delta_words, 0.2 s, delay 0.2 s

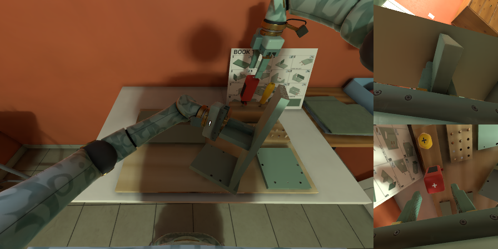R 258 275 498, -1 100 0, 0 0 -100, 60. L 173 335 242, 86 1 -52, -19 94 -29, 15. Base. Head 0 50. Camera 554, 0 77 64, 100 0 0

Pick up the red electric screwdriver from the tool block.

R right 1 down 6 away 5 cw 1 L left 4 up 4 near 2 tipnear 14 tipleft 10 close 15 B500500500
